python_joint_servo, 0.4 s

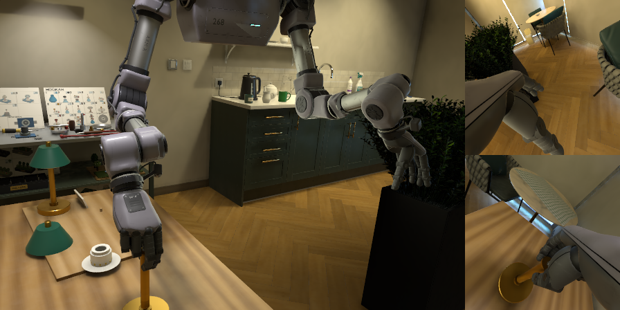R joints -3 17 90 24 -51 -13, 461 -364 903, 0 -1 -100, 99 17 -1, 22, tips 15 28 125, 22 66 126, 5 65 125, -11 40 66, -27 38 59. L joints 19 2 92 146 101 -91, 534 282 1016, 19 -4 -98, 8 -100 5, 96, tips 15 12 123, 26 -105 124, 5 -106 125, -16 -106 122, -40 -102 103. Torso joints 660. Base. Camera 1093 -501 1303, -86 43 -27, 43 90 5
right.servo_j([-0.046, 0.295, 1.563, 0.417, -0.887, -0.225])
right.gripper.move(0.022)
right.move_thumb(0.015, 0.028, 0.125)
right.move_index(0.022, 0.066, 0.126)
right.move_middle(0.005, 0.065, 0.125)
right.move_ring(-0.011, 0.040, 0.066)
right.move_little(-0.027, 0.038, 0.059)
left.servo_j([0.327, 0.032, 1.597, 2.557, 1.762, -1.593])
left.gripper.move(0.096)
left.move_thumb(0.015, 0.012, 0.123)
left.move_index(0.026, -0.105, 0.124)
left.move_middle(0.005, -0.106, 0.125)
left.move_ring(-0.016, -0.106, 0.122)
left.move_little(-0.040, -0.102, 0.103)
torso.move(0.660)
base.move(0.000, 0.000, 0.000)

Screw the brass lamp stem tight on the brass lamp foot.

right.servo_j([0.130, 0.433, 1.372, 1.006, -1.205, -1.139])
right.gripper.move(0.023)
right.move_index(0.023, 0.066, 0.126)
right.move_little(-0.027, 0.038, 0.060)
